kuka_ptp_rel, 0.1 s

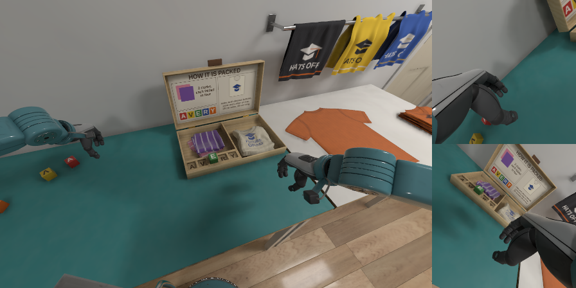R joints 81 56 -87 131 44 -65 58, 447 -155 898, 0 0 -100, 91 42 0, 31, tips 15 24 124, 21 70 125, 4 70 126. L joints 34 87 -40 111 49 -56 64, 470 495 893, 0 0 -100, -89 -46 0, 48, tips 15 -15 124, 21 -78 125, 4 -78 125. Torso joints 273. Base. Head 10 47. Camera 160 13 1328, 68 12 -73, 17 -99 0

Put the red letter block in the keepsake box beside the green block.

L: PTP_REL {A1 -0.42, A2 0.24, A3 -0.15, A4 -2.21, A5 0.02, A6 0.14, A7 1.67}
L: GRIP(48.0)
